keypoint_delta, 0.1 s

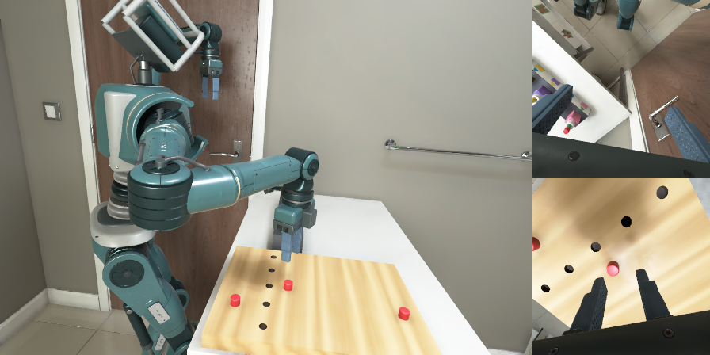R 81 360 604, 0 100 0, 52 0 85, 36. L -203 51 1130, 0 100 0, -47 0 88, 110. Base. Camera 479, 2 29 96, 100 -7 0

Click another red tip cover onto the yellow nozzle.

R498536484501500499501500499 L500500500 B500500500
